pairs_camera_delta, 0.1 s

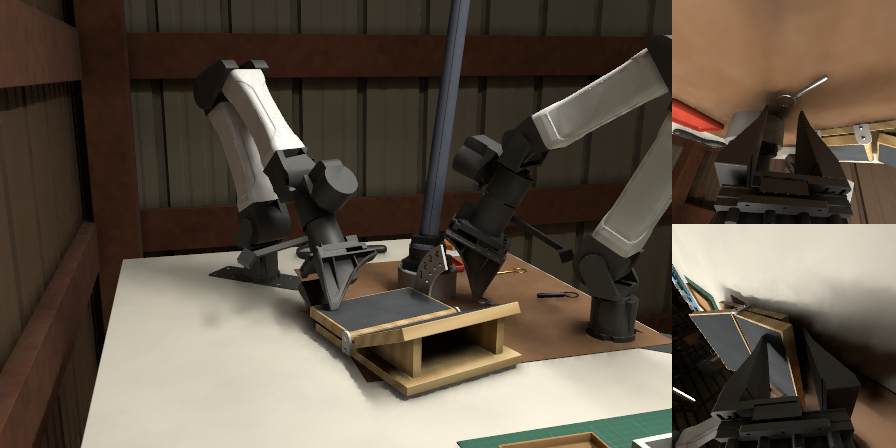R -15 128 959, 34 84 -43, -36 54 76, 48. L 235 104 1059, -42 85 32, -28 22 -93, 40. Camera 371, -1 -97 -23

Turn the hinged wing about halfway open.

R: position x=+1 y=-9 z=-5 rotation rx=-1.7 ry=+0.3 rz=-1.0 grip=-11 | L: position x=+0 y=+5 z=+0 rotation rx=-0.1 ry=+0.1 rz=+0.0
